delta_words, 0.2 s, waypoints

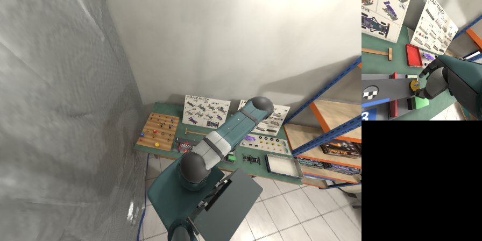R 391 928 405, 0 100 0, 79 0 61, 20, tips 6 22 124, 15 69 125, 7 44 74. Base. Camera 1053, 0 81 59, 100 0 0

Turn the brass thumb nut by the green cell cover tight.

R left 20 away 24 tipaway 1 ccw 4 close 3t510503501i500501500
